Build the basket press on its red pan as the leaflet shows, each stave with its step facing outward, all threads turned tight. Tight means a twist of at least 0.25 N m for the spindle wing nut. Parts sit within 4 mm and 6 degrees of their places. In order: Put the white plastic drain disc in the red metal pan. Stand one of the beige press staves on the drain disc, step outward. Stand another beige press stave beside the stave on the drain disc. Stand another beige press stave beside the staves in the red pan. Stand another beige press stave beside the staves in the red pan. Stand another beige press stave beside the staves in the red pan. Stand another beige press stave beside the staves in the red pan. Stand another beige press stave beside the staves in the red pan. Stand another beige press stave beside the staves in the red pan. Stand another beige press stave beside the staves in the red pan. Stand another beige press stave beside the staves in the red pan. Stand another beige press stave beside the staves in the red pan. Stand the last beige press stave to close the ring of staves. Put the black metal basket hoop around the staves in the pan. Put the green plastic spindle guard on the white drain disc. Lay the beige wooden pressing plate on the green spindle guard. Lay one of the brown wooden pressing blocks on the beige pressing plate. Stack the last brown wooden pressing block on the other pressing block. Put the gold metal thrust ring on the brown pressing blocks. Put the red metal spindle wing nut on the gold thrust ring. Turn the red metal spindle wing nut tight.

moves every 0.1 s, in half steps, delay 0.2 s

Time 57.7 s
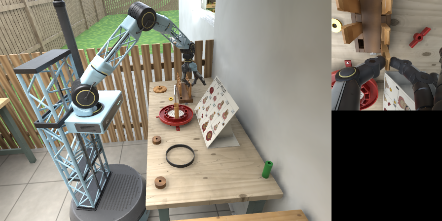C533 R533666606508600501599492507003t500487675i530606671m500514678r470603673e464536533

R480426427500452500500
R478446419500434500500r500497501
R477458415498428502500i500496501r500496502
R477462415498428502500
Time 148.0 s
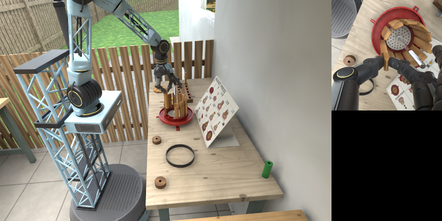C533 R488645538506600504583493556003t500484675i530595676m500511677r470594676e414499485

R498540500
R500532500
R500530500
R500528498
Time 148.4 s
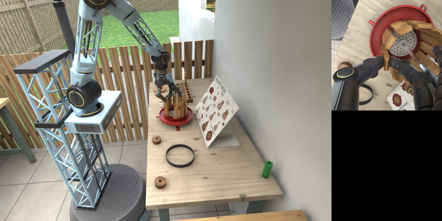C533 R488659538506600504583492556003t500484675i530595676m500511677r470594676e427503485

R498518500
hold
hold
hold
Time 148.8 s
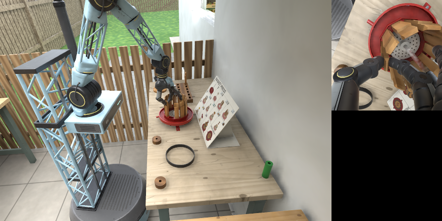C533 R488665538507600504583492556003t500485675i530595676m500511677r470594676e432505486

Rt500510496m500484493
R500504500t500503499m500494498
Rt500499500m500501500
hold
Rt500499500
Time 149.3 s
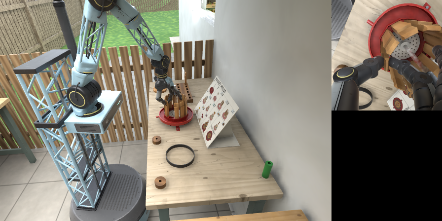C533 R488665538507600504583492556004t500484675i530595676m500512678r470594676e432505486

R500494500t500499500m500500499
R500472498t500497500m500502500
R500444498t500492500i500510495m500508500r500510495
R500412498t500488500i500519489m500512500r500517491
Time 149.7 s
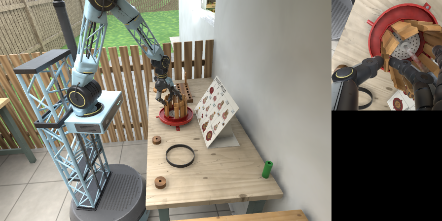C533 R488664538507600504583492556008t500482676i530595676m500513678r470594676e432505486

R500388502i500520488m500512500r500517491
R500380512t500494500i500519487m500507500r500516490
R499390526t500498500i500513490r500514490
R500438556500504502500i500509493r500512491e480496507
